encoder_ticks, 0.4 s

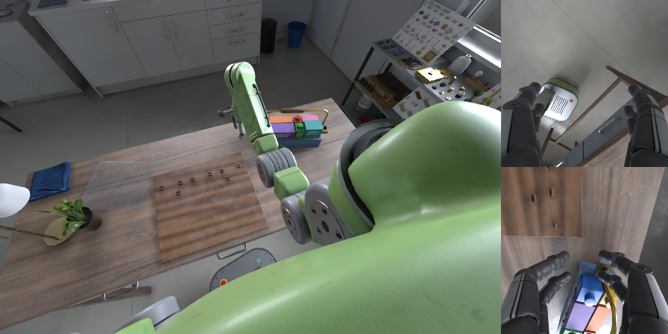R joints 9 16 41 57 119 149 119, 580 -275 154, 2 0 -100, 99 -14 2, 43, tips 18 -30 146, 18 29 147, -18 30 147, -18 -30 147. L joints 93 -18 68 61 123 145 -123, 64 597 124, 0 0 -100, 89 45 0, 126, tips 18 74 147, 18 -74 147, -18 -74 147, -18 74 147. Torso joints 812. Base. Head -30 60. Camera 91 -32 782, 43 -25 -87, -50 -87 0
2150,2230,2511,2699,3406,3740,3397,43,18,-30,146,18,29,147,-18,30,147,-18,-30,147,3102,1847,2825,2738,3443,3693,645,126,18,74,147,18,-74,147,-18,-74,147,-18,74,147,812,0,0,2048,1707,2730

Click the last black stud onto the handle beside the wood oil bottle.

2091,2048,2722,2712,3280,3883,3276,75,18,-45,146,18,45,147,-18,45,147,-18,-45,147,3100,1846,2825,2738,3443,3694,646,126,18,74,147,18,-74,147,-18,-74,147,-18,74,147,812,0,0,2048,1707,2730
